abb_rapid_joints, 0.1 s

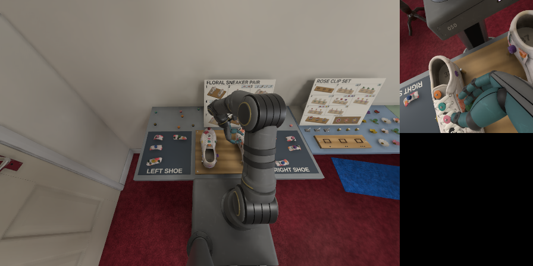R joints -2 34 12 105 -34 76 -85, 386 -56 937, 4 -91 -42, -62 31 -72, 23, tips 13 22 105, 20 57 106, 5 58 106. Torso joints 576. Base. Head 0 56. Camera 11 160 1536, 56 0 -83, 0 -100 0
MoveAbsJ [-1.6,34.1,12.3,105.0,-34.1,76.3,-84.7], vmax, fine, tool0;
g_MoveTo 23.5;
Set_thumb [12.9,21.5,105.0];
Set_index [20.3,57.4,105.6];
Set_middle [5.3,57.8,105.9];
Set_torso [575.8];
Set_base [0.0,0.0,0.0];
Set_head [0.0,56.0];

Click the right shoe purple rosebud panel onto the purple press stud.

MoveAbsJ [10.5,25.9,8.1,103.8,-25.3,71.9,-86.1], vmax, fine, tool0;
g_MoveTo 41.7;
Set_thumb [12.9,12.1,104.9];
Set_index [20.3,66.2,105.6];
Set_middle [5.3,67.0,105.9];
Set_base [0.0,-0.2,0.0];
